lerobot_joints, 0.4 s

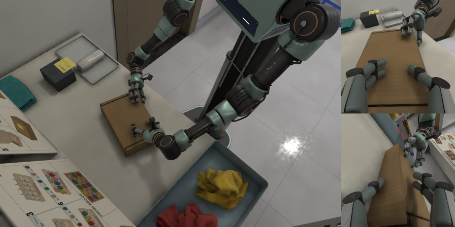R joints 15 4 27 100 -72 -111, 444 -69 59, 34 92 -19, 48 1 87, 61, tips 0 -39 146, 12 39 147, -12 39 147. L joints 16 1 54 59 -75 -24, 492 60 94, 7 -81 -58, -99 1 -15, 46, tips 0 30 145, 12 -32 146, -12 -33 147. Torso joints 912. Base. Camera 738 513 1080, -34 -39 -86, -87 48 12
{"right_j1.pos": 14.8, "right_j2.pos": 4.4, "right_j3.pos": 26.5, "right_j4.pos": 99.5, "right_j5.pos": -72.1, "right_j6.pos": -110.5, "right_grip.pos": 48, "right_thumb_x.pos": 0.0, "right_thumb_y.pos": -38.6, "right_thumb_z.pos": 145.6, "right_index_x.pos": 11.5, "right_index_y.pos": 39.2, "right_index_z.pos": 146.6, "right_middle_x.pos": -11.5, "right_middle_y.pos": 39.0, "right_middle_z.pos": 146.8, "left_j1.pos": 16.5, "left_j2.pos": 1.4, "left_j3.pos": 53.8, "left_j4.pos": 58.7, "left_j5.pos": -75.4, "left_j6.pos": -24.2, "left_grip.pos": 36, "left_thumb_x.pos": 0.0, "left_thumb_y.pos": 30.0, "left_thumb_z.pos": 144.8, "left_index_x.pos": 11.5, "left_index_y.pos": -32.0, "left_index_z.pos": 146.2, "left_middle_x.pos": -11.5, "left_middle_y.pos": -33.4, "left_middle_z.pos": 146.9, "t1.pos": 912.1, "forward.pos": 0.0, "left.pos": 0.0, "turn_left.pos": 0.0}

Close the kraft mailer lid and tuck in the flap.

{"right_j1.pos": 12.3, "right_j2.pos": 4.3, "right_j3.pos": 31.0, "right_j4.pos": 100.0, "right_j5.pos": -71.6, "right_j6.pos": -109.5, "right_grip.pos": 45, "right_thumb_x.pos": 0.0, "right_thumb_y.pos": -34.1, "right_thumb_z.pos": 145.3, "right_index_x.pos": 11.5, "right_index_y.pos": 39.6, "right_index_z.pos": 146.6, "right_middle_x.pos": -11.5, "right_middle_y.pos": 39.3, "right_middle_z.pos": 146.8, "left_j1.pos": 16.3, "left_j2.pos": 1.1, "left_j3.pos": 51.7, "left_j4.pos": 57.9, "left_j5.pos": -73.8, "left_j6.pos": -26.1, "left_grip.pos": 46, "left_thumb_x.pos": 0.0, "left_thumb_y.pos": 45.9, "left_thumb_z.pos": 146.9, "left_index_x.pos": 11.5, "left_index_y.pos": -31.9, "left_index_z.pos": 146.1, "left_middle_x.pos": -11.5, "left_middle_y.pos": -28.3, "left_middle_z.pos": 146.8, "t1.pos": 910.9, "forward.pos": -0.1, "left.pos": -0.1, "turn_left.pos": 0.0}
